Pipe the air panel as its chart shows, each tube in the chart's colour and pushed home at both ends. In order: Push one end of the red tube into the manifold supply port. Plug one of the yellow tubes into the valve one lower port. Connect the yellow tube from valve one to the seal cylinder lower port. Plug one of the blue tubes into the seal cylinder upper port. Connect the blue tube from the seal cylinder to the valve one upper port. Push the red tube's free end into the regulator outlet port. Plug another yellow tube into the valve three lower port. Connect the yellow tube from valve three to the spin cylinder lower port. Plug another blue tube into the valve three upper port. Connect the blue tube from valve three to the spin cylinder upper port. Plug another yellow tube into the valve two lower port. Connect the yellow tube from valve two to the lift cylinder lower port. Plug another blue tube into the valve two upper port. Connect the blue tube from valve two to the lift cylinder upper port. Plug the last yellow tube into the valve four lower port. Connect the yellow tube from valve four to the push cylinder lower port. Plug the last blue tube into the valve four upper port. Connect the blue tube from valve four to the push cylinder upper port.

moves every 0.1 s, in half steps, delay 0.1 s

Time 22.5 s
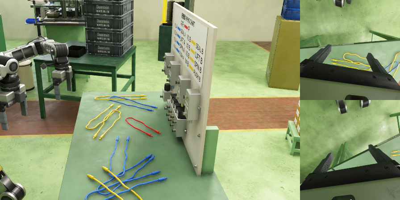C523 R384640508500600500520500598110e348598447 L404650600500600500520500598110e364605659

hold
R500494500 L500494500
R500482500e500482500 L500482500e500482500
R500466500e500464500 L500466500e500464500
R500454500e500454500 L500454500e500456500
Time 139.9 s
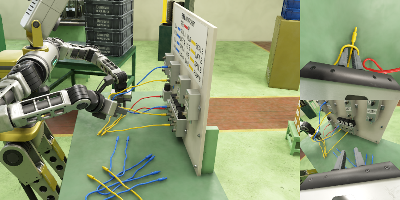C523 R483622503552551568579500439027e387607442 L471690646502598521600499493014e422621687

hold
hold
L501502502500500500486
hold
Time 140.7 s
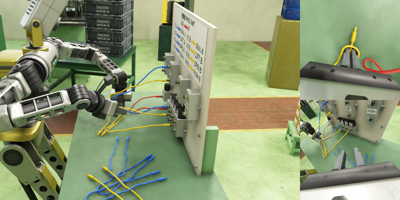C523 R483622503552551568579500439027e387607442 L470690646502598521600500493005e423620687

hold
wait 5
L499502478
L499500454
L496500429498502501500
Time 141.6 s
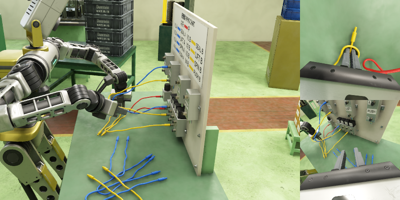C523 R483622503552551568579500439027e387607442 L470690645502598522600500493005e423620686

L494500424
L495500432
L498498448
L498498472
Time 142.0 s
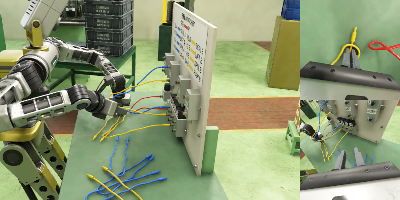C523 R483622503552551568579500439027e387607442 L469690630502598521600500492005e431624679

hold
L500500500
hold
hold
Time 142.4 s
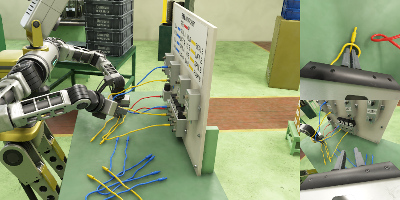C523 R483622503552551568579500439027e387607442 L469690627502598521600500492005e432625677

hold
L500500500
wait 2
L500492500485500500500
L500482500466500502500
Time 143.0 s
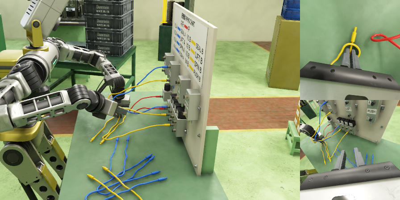C523 R483622503552551568579500439027e387607442 L469690627502598521600500492005e432625677

L499474503450500505500
L500468500441500505500
L500466489444500503500
L498470472455500503500
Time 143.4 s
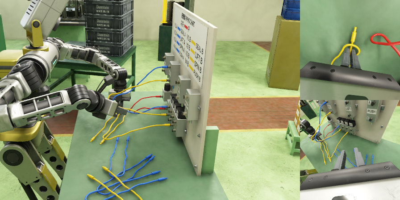C523 R483622503552551568579500439027e387607442 L469685627499599487600500493005e421622687

L497476451474500501500
L497478440e525500487
L498464457
L500452485
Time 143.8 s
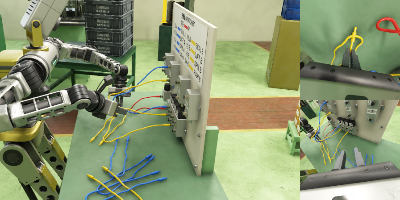C523 R483622503552551568579500439027e387607442 L469679617498594466600500492005e420622688

L497468499
L499490503
hold
hold
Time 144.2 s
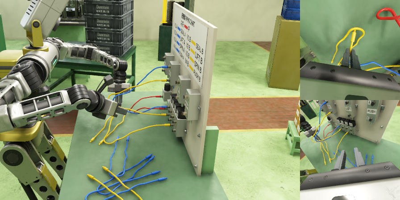C523 R483622503552551568579500439027e387607442 L468673616498594466600500493005e421620688

L500500500
hold
hold
L501500497483500501500
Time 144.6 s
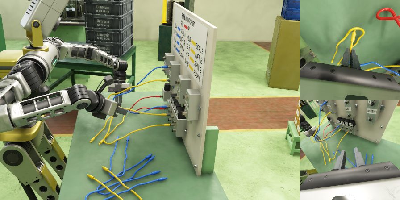C523 R483622503552551568579500439027e387607442 L468673616498594466600500493005e421620688

L500498496469500503500
L500486496468500501500
L499472498478500501500
L495482522509500500500
